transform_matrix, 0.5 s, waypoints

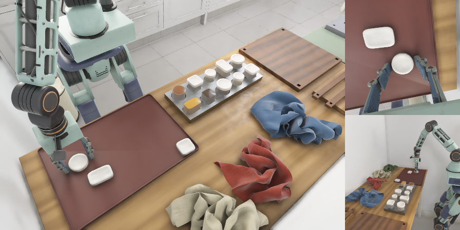R 436 -276 27, 0 0 -100, -1 -100 0, 68. Base. Camera 868 -256 669, -48 40 -78, 62 79 2
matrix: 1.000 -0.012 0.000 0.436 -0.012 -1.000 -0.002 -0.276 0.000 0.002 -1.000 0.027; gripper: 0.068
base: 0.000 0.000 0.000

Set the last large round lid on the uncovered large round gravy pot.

matrix: 1.000 -0.012 0.000 0.436 -0.012 -1.000 -0.002 -0.276 0.000 0.002 -1.000 0.030; gripper: 0.048
